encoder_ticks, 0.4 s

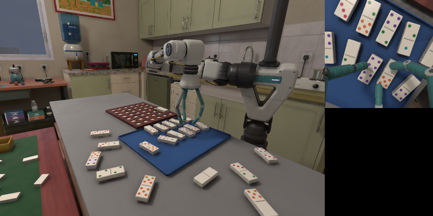R joints -56 108 86 125 -77 100 72, 409 -262 61, -1 -1 -100, -95 31 0, 47, tips 0 -31 200, 26 16 200, -26 15 200. Torso joints 179. Base. Camera 1035 11 330, -80 -52 -30, -55 84 2
1407,3277,3025,3474,1177,3182,2868,47,0,-31,200,26,16,200,-26,15,200,179,0,0,2048

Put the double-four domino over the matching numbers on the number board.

1390,3301,3003,3471,1152,3141,2889,48,0,-31,200,26,16,200,-25,15,199,179,0,0,2048
